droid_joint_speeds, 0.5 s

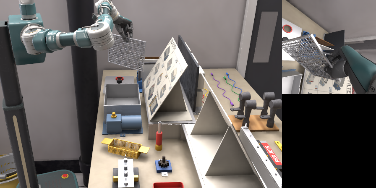R joints 102 41 -80 115 67 -88 22, 523 -80 319, 24 -42 -87, 76 64 -10, 1, tips 15 39 124, 25 55 125, 3 55 125, -10 43 56, -22 42 51. Torso joints 785. Base. Camera 34 -1658 810, 30 84 -44, 94 -34 1

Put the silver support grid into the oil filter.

[0.00, 0.43, -0.09, 0.34, 0.00, -0.37, 0.42, 1.00, -0.002, 0.000, 0.000, -0.001, -0.002, -0.002, 0.001, 0.003, 0.004, 0.000, 0.000, 0.000, 0.000, 0.000, 0.000, 0.000, 0.000, 0.000, 0.000]
